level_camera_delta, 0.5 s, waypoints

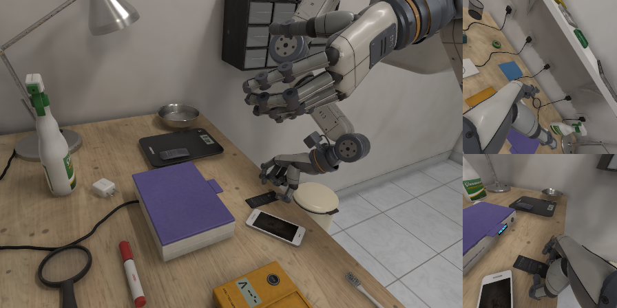R 124 447 558, -45 86 -25, -47 1 88, 30, tips 16 16 107, 16 78 108, 6 43 75, -10 40 66, -21 39 60. L 49 79 354, -88 27 40, 27 -42 87, 96, tips 15 12 123, 21 -106 124, 4 -106 125, -13 -107 122, -28 -104 102. Camera 1365, 4 52 85, 100 -7 0

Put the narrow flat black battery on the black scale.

R481514491499500500501t500500500i500500500m500500500r500501499l500500500 L500500500
